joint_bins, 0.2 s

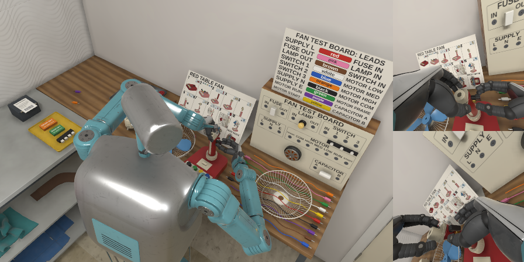R joints 13 35 -26 109 66 -22 74, 500 -99 177, 20 98 0, 93 -19 -31, 38, tips 14 21 125, 21 74 125, 4 73 126. L joints 98 10 -99 104 -131 82 -55, 494 -53 217, 11 -32 -94, -95 -32 0, 45, tips 15 -17 125, 21 -76 126, 4 -77 126. Torso joints 348. Base. Camera -472 -423 1281, 64 30 -71, 44 -90 2

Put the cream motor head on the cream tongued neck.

129 127 128 128 127 127 129 99 128 128 128 128 128 128 128 128 128 128 129 128 129 128 128 128 118 128 128 128 128 128 128 128 128 128 128 128 128 128
